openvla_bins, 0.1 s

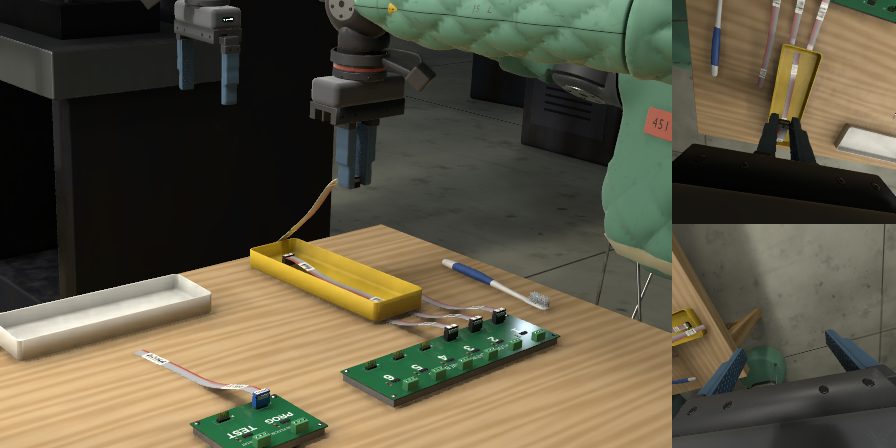R -187 -197 1624, -4 95 31, -60 -27 76, 110. L 23 -58 1352, -4 95 31, -75 18 -64, 17. Camera 511, 4 -95 -31

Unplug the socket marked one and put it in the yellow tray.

128 128 128 128 128 128 255 134 143 123 128 128 128 0
